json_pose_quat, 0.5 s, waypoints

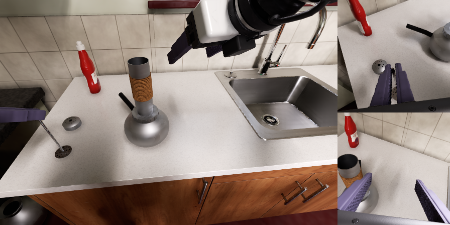R 503 -136 280, 78 16 -61, 21 -98 0, 92. L 498 257 159, 68 -36 -64, -47 -88 1, 9. Base. Camera 153 -16 417, 74 -14 -66, -18 -98 0
{"right": {"position": [0.503, -0.136, 0.280], "rotation": [0.044, -0.892, -0.094, -0.440], "gripper": 0.092}, "left": {"position": [0.498, 0.257, 0.159], "rotation": [0.104, 0.880, -0.216, 0.411], "gripper": 0.009}, "base": [0.000, 0.000, 0.000]}

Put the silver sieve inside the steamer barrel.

{"right": {"position": [0.547, -0.253, 0.253], "rotation": [-0.007, -0.889, 0.011, -0.458]}, "left": {"position": [0.499, 0.257, 0.159], "gripper": 0.000}}
